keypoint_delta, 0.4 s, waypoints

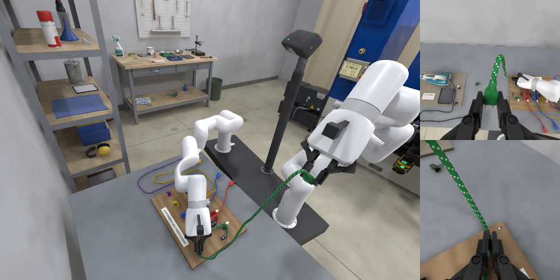R 18 801 417, 10 69 -72, -99 0 -13, 6. L 268 308 344, -49 78 -39, -63 0 78, 23. Camera 858, 4 56 82, 100 -8 0

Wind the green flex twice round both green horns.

R525473533544498507465498493 L510473500518502481489502518
